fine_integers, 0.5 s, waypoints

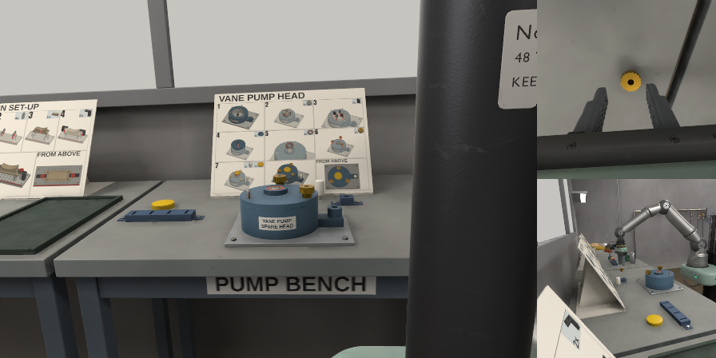R 618 -93 61, 0 0 -100, 25 -97 0, 44. Camera -237 225 272, 97 9 -22, 8 -100 -4
61850,-9268,6090,-31136,-3957,69,4394

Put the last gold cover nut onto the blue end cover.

62113,-9812,2242,-31050,-4766,32,4394
